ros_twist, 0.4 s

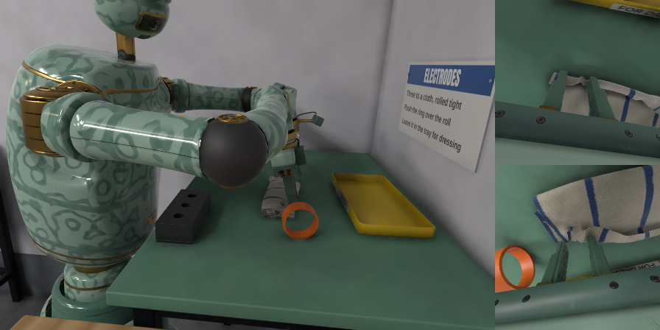R 512 -68 897, 25 -1 -97, 8 100 1, 29. L 536 105 895, 27 -2 -96, -8 -100 0, 31. Base. Camera 446 -752 1184, -5 95 -30, 100 6 3

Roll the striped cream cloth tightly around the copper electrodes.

right_twist: {linear: {x: 0.077, y: -0.005, z: -0.002}, angular: {x: 0.00, y: 0.01, z: 0.00}}
right_gripper: {position: 0.035}
left_twist: {linear: {x: 0.062, y: 0.000, z: 0.045}, angular: {x: 0.00, y: 0.01, z: 0.00}}
left_gripper: {position: 0.036}
cmd_vel: {linear: {x: 0.000, y: 0.000}, angular: {z: 0.000}}
